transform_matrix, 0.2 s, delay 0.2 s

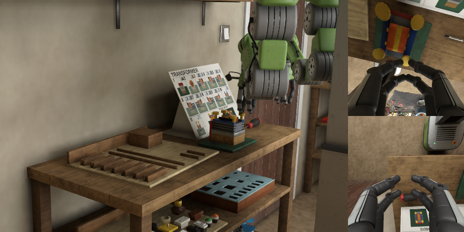R 332 -504 135, 0 0 -100, 0 100 0, 22, tips 18 -19 147, 18 19 147, -18 19 147, -18 -19 146. L 350 -193 140, 0 0 -100, 22 -98 0, 9, tips 19 12 146, 18 -14 146, -18 -6 143, -18 6 144. Base. Camera -513 1476 536, 57 -79 -22, -81 -59 2
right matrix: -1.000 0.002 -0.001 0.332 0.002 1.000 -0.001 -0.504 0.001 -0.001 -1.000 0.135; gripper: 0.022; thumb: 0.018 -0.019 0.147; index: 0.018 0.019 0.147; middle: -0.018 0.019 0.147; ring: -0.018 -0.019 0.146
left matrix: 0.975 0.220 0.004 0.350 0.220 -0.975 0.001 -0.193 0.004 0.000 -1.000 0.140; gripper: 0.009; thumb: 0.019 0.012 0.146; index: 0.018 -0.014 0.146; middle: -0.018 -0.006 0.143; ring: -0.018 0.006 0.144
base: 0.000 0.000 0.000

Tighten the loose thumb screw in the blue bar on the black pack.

right gripper: 0.023; thumb: 0.018 -0.020 0.146; index: 0.018 0.020 0.147; ring: -0.018 -0.019 0.147
left matrix: 0.987 -0.161 0.003 0.350 -0.161 -0.987 0.002 -0.187 0.003 -0.003 -1.000 0.139; gripper: 0.000; thumb: 0.018 0.003 0.142; index: 0.018 0.001 0.140; middle: -0.018 0.001 0.140; ring: -0.018 -0.002 0.140
